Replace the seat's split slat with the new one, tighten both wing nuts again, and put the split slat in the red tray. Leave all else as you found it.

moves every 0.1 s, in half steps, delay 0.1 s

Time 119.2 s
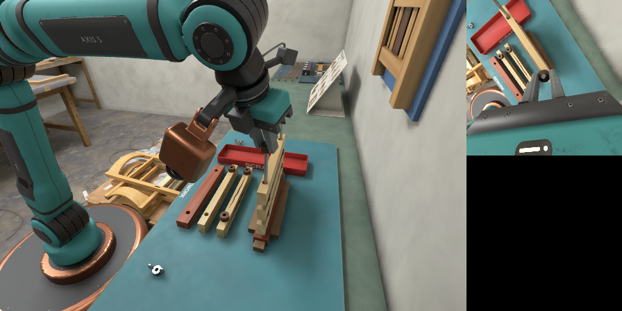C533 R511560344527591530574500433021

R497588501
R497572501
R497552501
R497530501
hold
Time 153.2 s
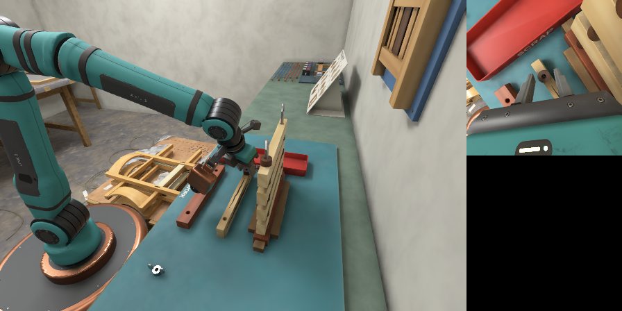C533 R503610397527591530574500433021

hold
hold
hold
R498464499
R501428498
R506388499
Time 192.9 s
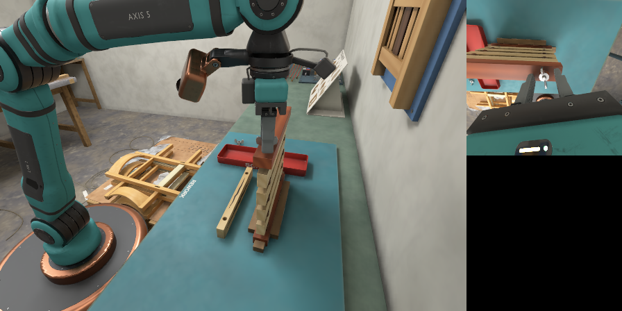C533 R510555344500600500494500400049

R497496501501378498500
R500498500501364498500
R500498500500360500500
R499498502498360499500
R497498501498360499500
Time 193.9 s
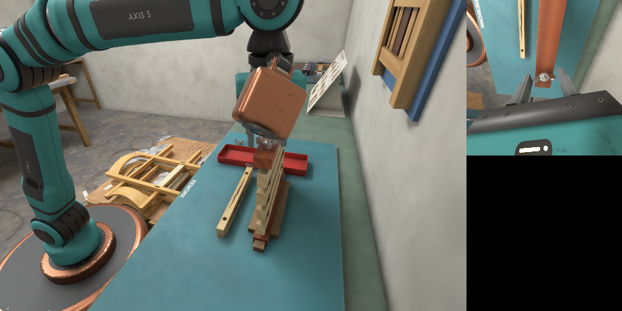C533 R510555344499600500600501509050

R498498499501360498500
R498498499501358498500
R498498499501358498500
R497496501501358498500
R497496501501360498500
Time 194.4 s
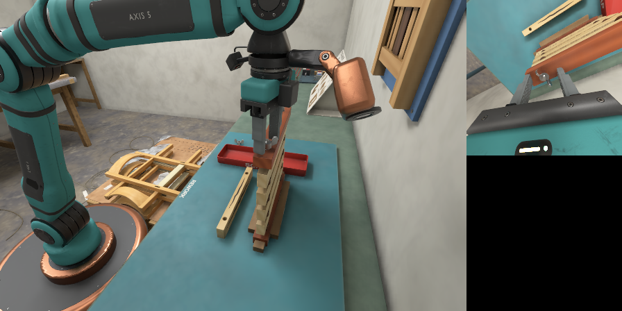C533 R510555344499600500540500592050

R497496501501366498500
R497498501500396500500
R497498501500434500460
R497498501500468500460
R498498499501494498462
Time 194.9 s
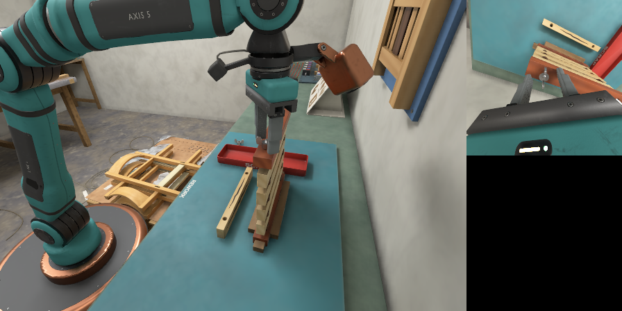C533 R510555344499600500469500595038

R498498499501538498500
R498498499500586500500
R497498501500622500500
R497498501500638500500
R497498501500644500500
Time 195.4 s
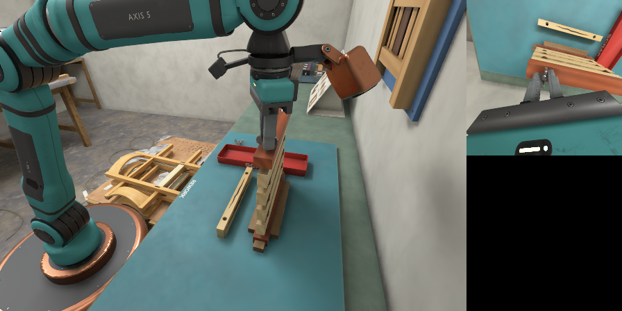C533 R510555344500600500508500600016

R497498501500644500500
R497498501500646500500
R497498501500646500500
R497498501500646500500
R497498501500644500500
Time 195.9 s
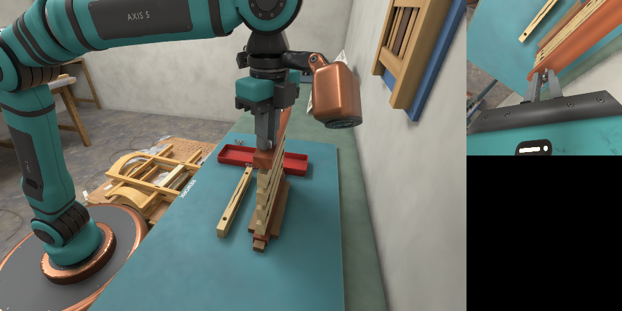C533 R510555344500600500583500556016

R497498501500644500500
R497498501500644500500
R498498499500646500500
R498498499502646501500
R498498499502646501500
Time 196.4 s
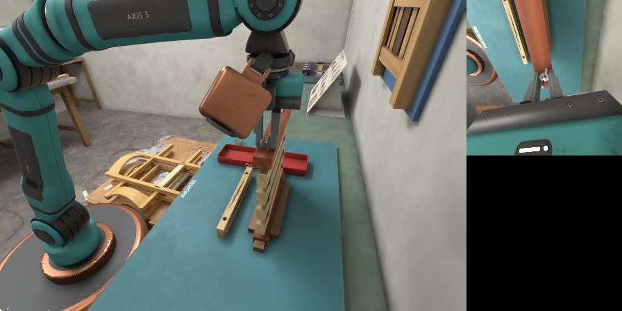C533 R510555344500600500587499452016

R497498501500646500500
R497498501500646500500
R497498501500638500500
R498498499500600500500
R498498499500558500500
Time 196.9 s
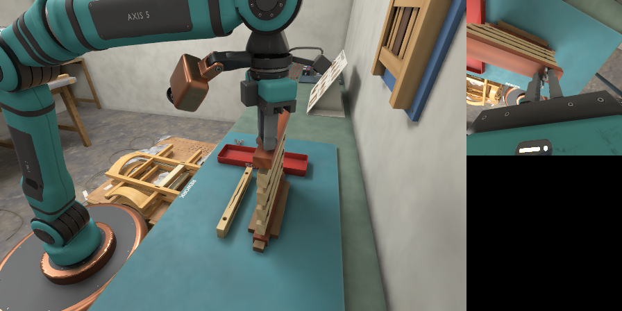C533 R510555344500600500517500401016

hold
hold
hold
hold
R497498501500496500534
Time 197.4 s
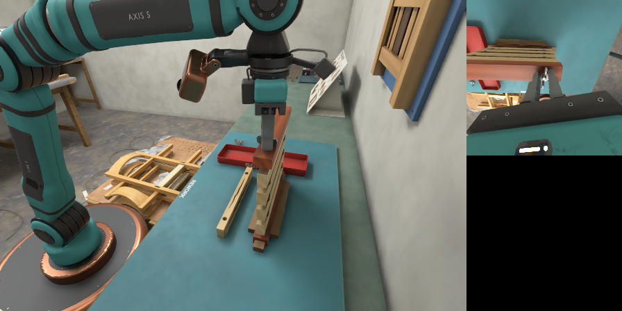C533 R510555344500600500491500400016

R497498501500484500500
R497498501500446500500
R497496501500404500500
R497496501500370500500
R497496501500356500500
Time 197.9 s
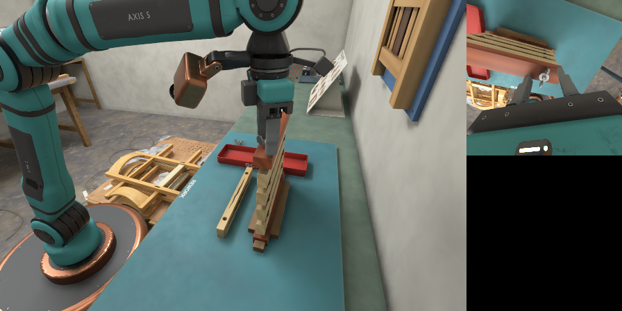C533 R510555344500600500523500403050

R498498499500350500500
R498498499500350500500
R498498499500350500500
R499496502500350500500
R499496502501350498500
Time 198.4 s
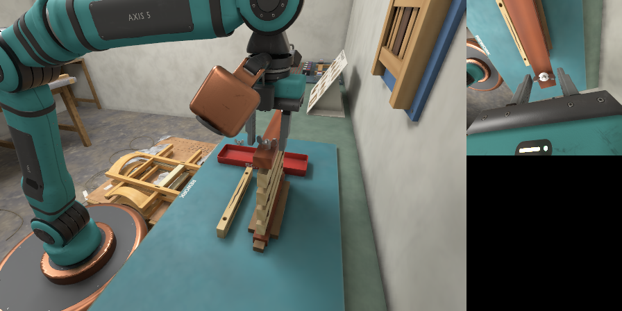C533 R510555343499600500595501469050

R499498502501350498500
R497498501501350498500
R497498501499350497500
R497498501499350497500
R497496501499350497500
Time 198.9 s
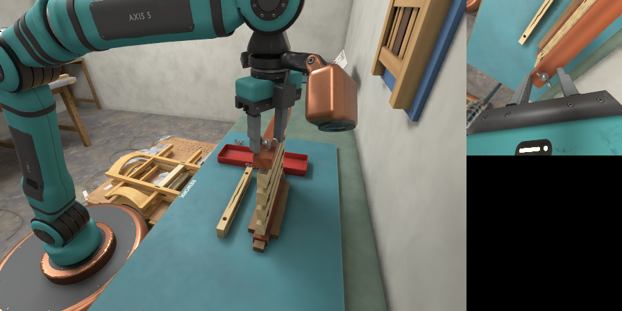C533 R510555344500600500568500573050

R497496501500350500500
R497496501500350500500
R498498499500350500500
R498498499500350500500
R498498499501348498500
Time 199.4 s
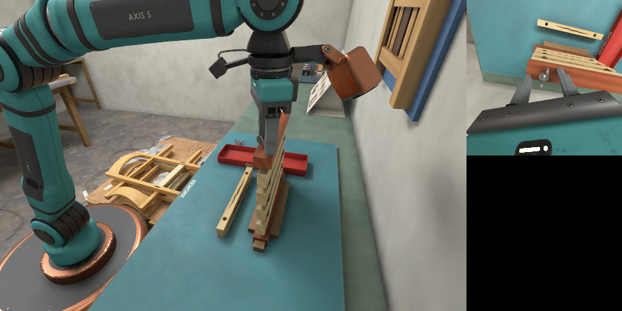C533 R510555344500600500482500598050

R497498501500348500500
R497498501500350500500
R497498501500350500500
R497496501502350501500
R498496499502350501500
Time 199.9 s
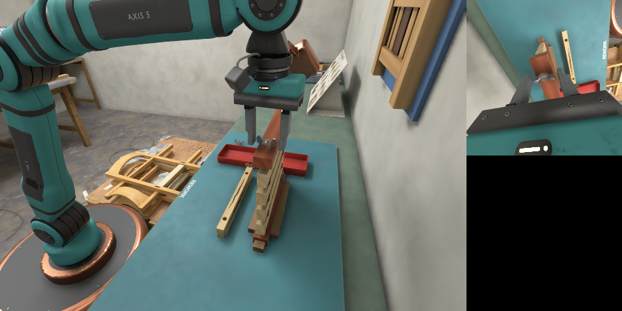C533 R510555344500600499406501534050

R498496499502350501500
R498498499500350500500
R497498501500350500500
R497498501500356500500
R497498501499390502500
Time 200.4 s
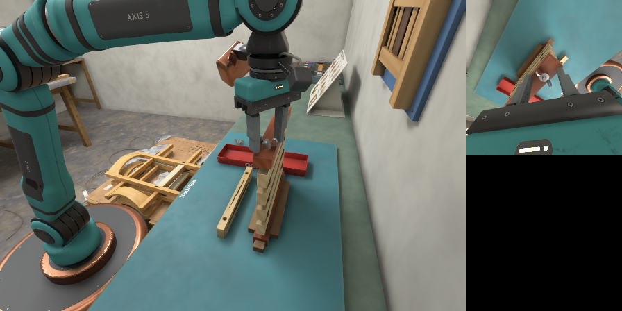C533 R510555344501600500422501437050

R497498501499430502460
R497498501499466502460
R497496501500492500460
R497496501500538500475
R498496499500584500500
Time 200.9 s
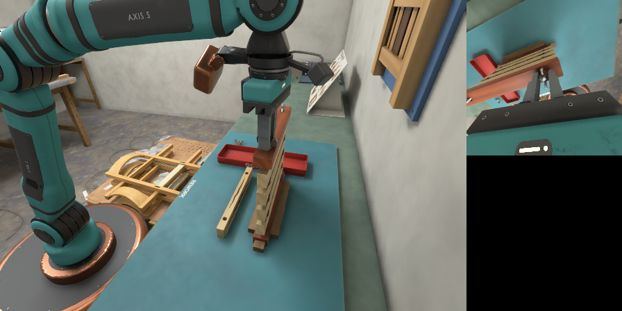C533 R510555344500600500453500412017

R498498499500620500500
R498498499500636500500
R497498501500642500500
R497498501500642500500
R497498501500644500500
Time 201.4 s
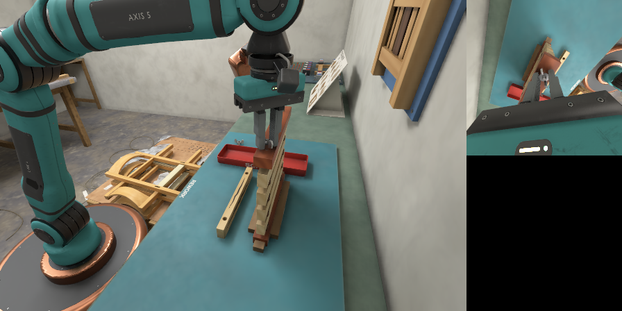C533 R510555344500600500404500474017

R497498501500642500500
R497498501500644500500
R497498501500642500500
R497498501500644500500
R497498501500642500500
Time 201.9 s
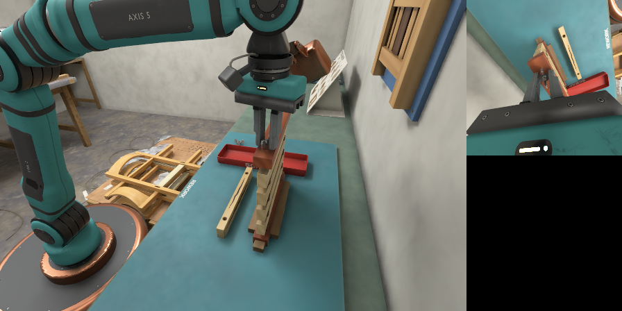C533 R510555344500600500425500566017

R497498501500642500500
R497498501500642500500
R497498501500644500500
R497498501500644500500
R497498501500644500500
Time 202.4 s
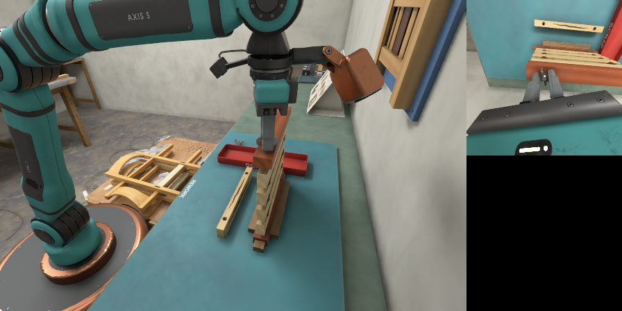C533 R510555344500600500523500597017

R497498501500642500500
R497498501500642500500
R497498501500642500500
R497498501500642500500
R498498499500644500500
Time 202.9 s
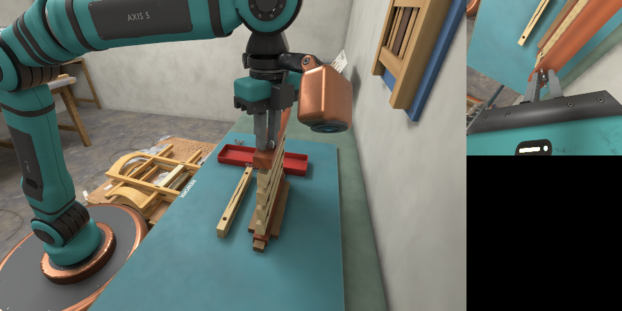C533 R510555344500600500594500535017

R498498499500644500500
R498498499500644500500
R497496501500642500500
R497496501500642500500
R497498501500642500500
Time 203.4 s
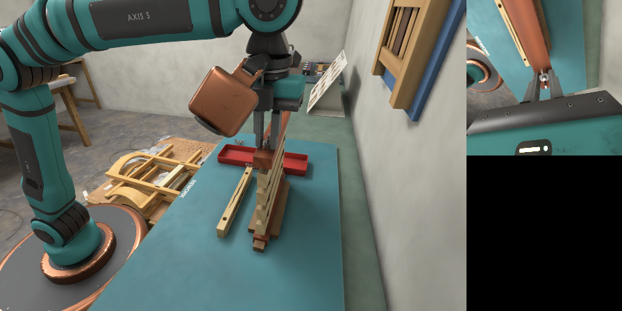C533 R510555344500600500586500450017

R497498501500642500500
R498498499500642500500
R498498499500636500500
R498498499500600500500
R498496499500558500500
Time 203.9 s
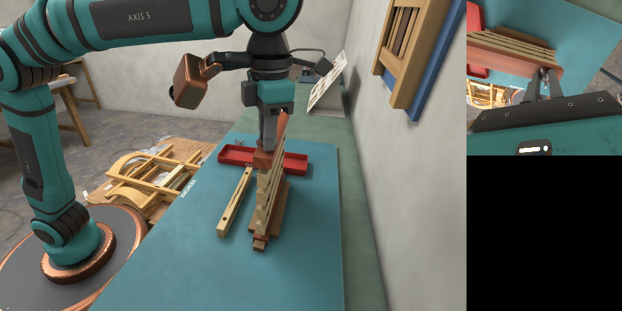C533 R510555344500600500501500400017

hold
hold
R497496501
hold
hold
hold
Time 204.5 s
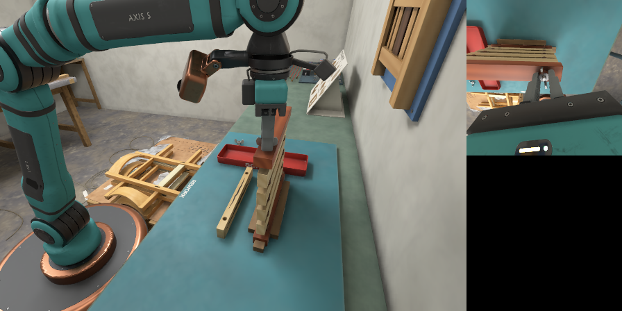C533 R510555344500600500491500400017

hold
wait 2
R498496499500496500533
R498496499500484500500
R497496501500446500500
R497496501500404500500
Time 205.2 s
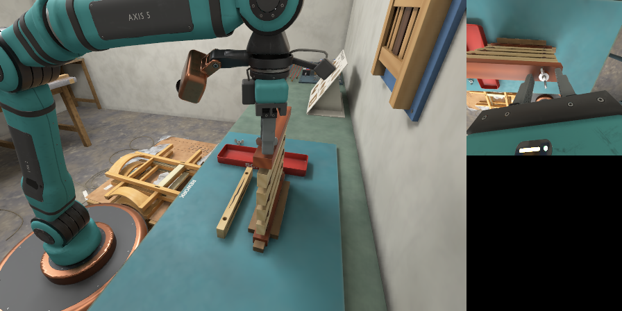C533 R510555344500600500496500400050

R497498501500372500500
R497498501500358500500
R498498499500352500500
R499498502500350500500
R497496501501350498500
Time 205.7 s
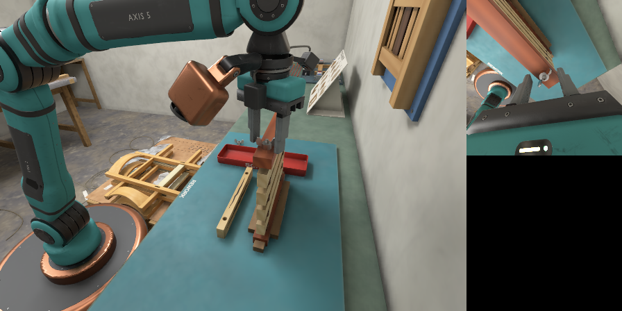C533 R510555344499600500574501433050

R497498501501350498500
R497496501499350497500
R498498499498350499500
R497496501498352499500
R497498501500352500500
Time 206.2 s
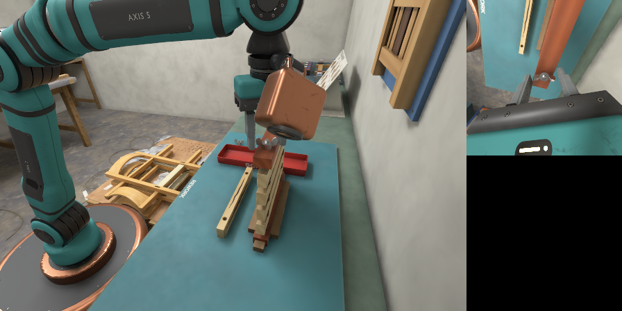C533 R510555344499600500592501539050

R497498501501352498500
R498498499501350498500
R498498499501350498500
R497496501501350498500
R497496501500350500500
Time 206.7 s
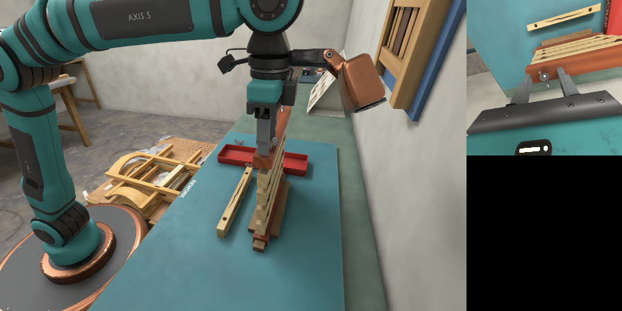C533 R510555344500600500514500599050

R497496501500352500500
R497498501500352500500
R498498499501352498500
R498498499501350498500
R498496499500350500500
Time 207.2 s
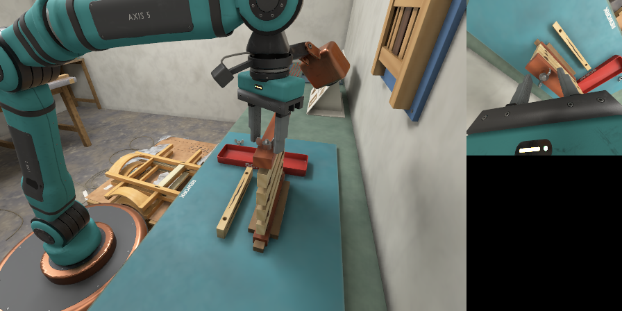C533 R510555344500600500430500571050

R497498501500350500500
R497498501499350502500
R497498501502350501500
R497496501501350503500
R498496499502352501500
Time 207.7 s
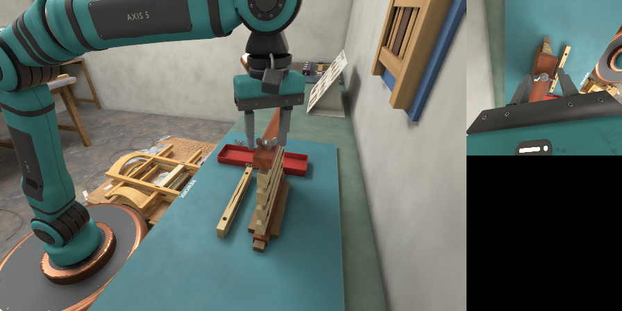C533 R510555344500600500403500476050

R497498501500358500500
R497498501500392500500
R499498502500430500460
R499498502499466502460
R500498500499492502462
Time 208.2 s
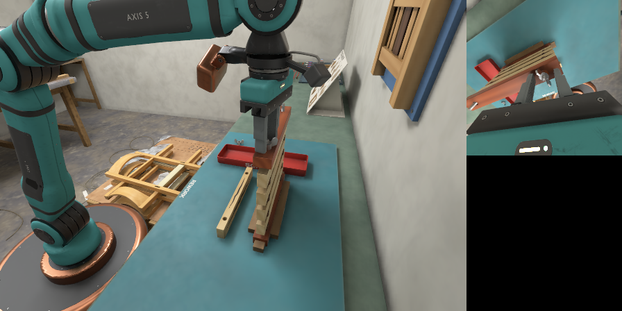C533 R510555344500600500448500414027

R498498499500540500500
R497498501500590500500
R497498501500628500500
R497498501500644500500
R497498501500648500500
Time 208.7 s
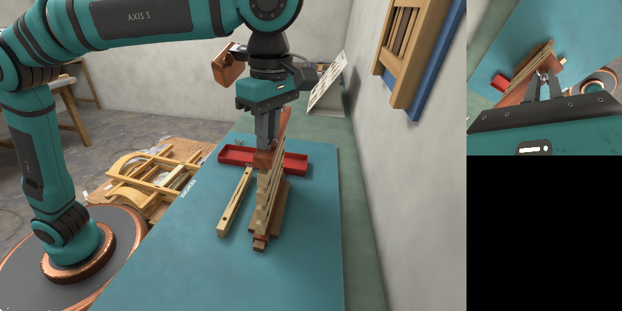C533 R510555344500600500417500444016

R497498501500650500500
R497498501500650500500
R497498501500650500500
R497498501500650500500
R497498501500652500500
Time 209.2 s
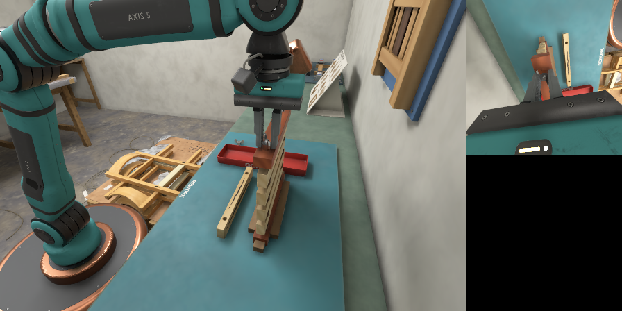C533 R510555344500600500414500552016

R497498501500652500500
R497496501500652500500
R497496501500650500500
R497496501500650500500
R497496501500650500500
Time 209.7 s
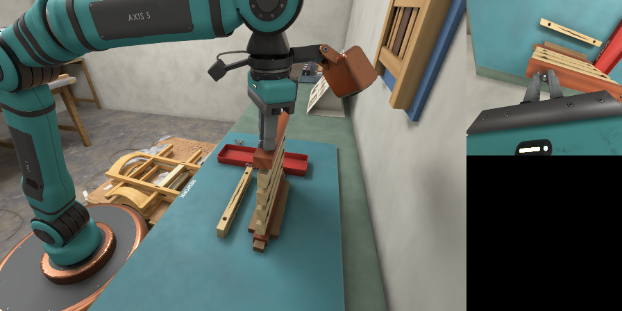C533 R510555344500600500491500600016

R497496501500650500500
R497496501500652500500
R497496501500652500500
R497496501500652500500
R497496501500650500500
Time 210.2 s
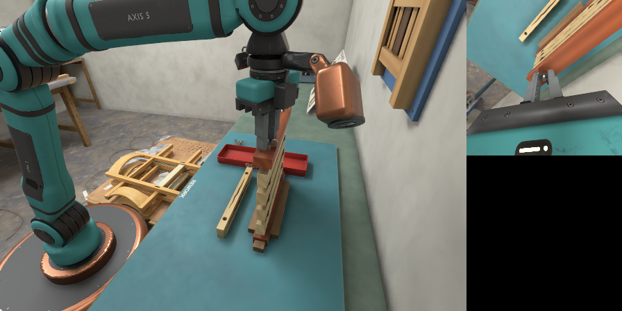C533 R510555344500600500581500558016

R498496499500650500500
R498496499500650500500
R498496499500652500500
R497496501500648500500
R497496501500630500500
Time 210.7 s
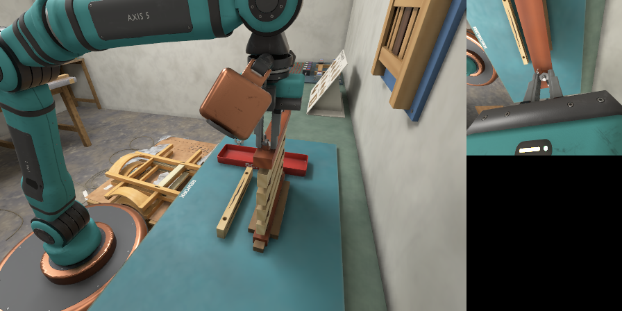C533 R510555344500600500592500460016

R497496501500608500500
R498496499500592500500
R498496499500584500500
R497496501502582501500
R497496501500582500500
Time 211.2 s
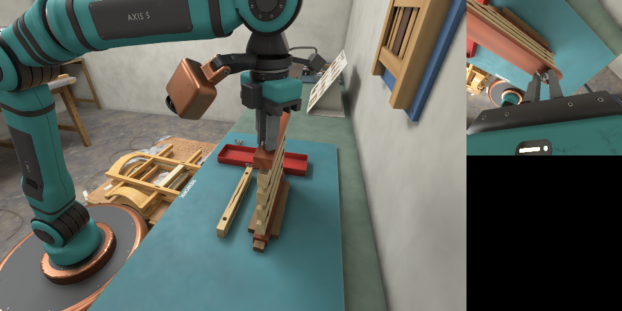C533 R510555344500600500539500408017

R497496501500582500500
R498496499500578500500
R498496499500558500500
hold
hold
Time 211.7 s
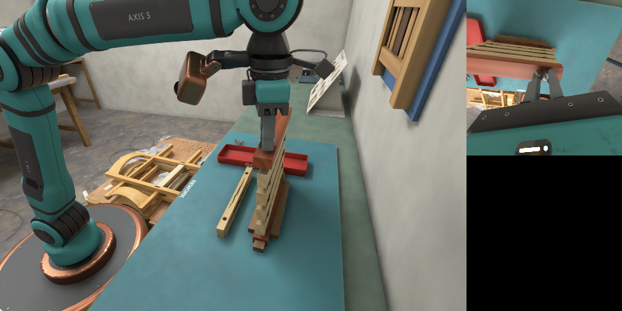C533 R510555344500600500496500400017

hold
R497496501
hold
R497496501500506500533
hold
hold
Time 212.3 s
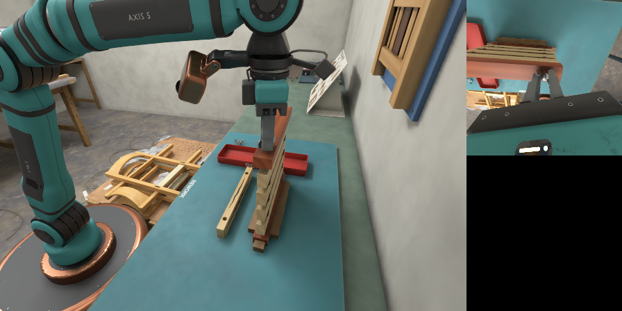C533 R510555344500600500494500400038

hold
hold
hold
R498492499501476498500
R498484499501434498500
R497464501500412500500
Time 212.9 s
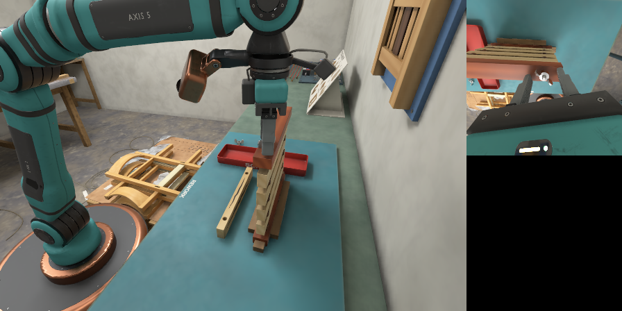C533 R510555344500600500498500400050

R498442503500420500500
R497432522500432500500
R492442550500426500500
R487462586498406499500
R485482614498382499500
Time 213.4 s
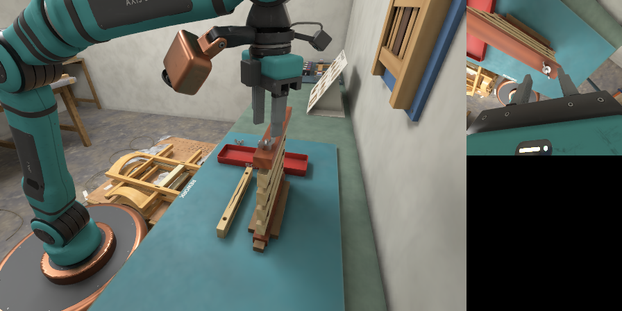C533 R510545348500600500551501414050

R483502631500368500500
R484518637500360500500
R484534637500358500500
R483546634501356498500
R482558628501356498500
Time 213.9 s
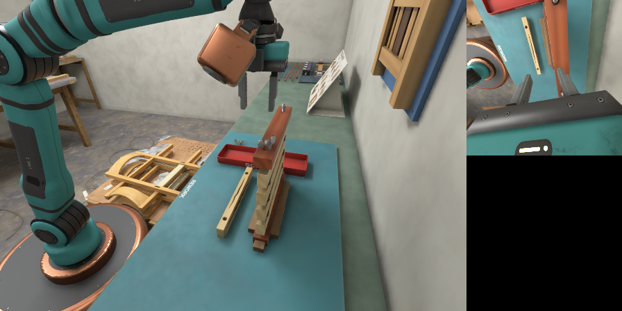C533 R507547373499600500599501488050

R484568622501356498500
R485574618501356498500
R483578617500356500500
R484582615500356500490
R484584615502356501500
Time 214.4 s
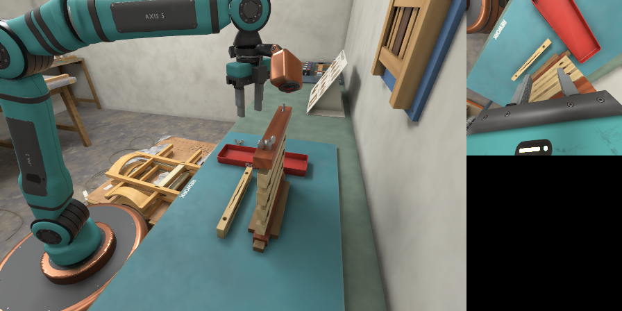C533 R505561398500600499564501577050

R485584614503372499500
R484582612503402499500
R485582614503436499500
R486584616
R486586619
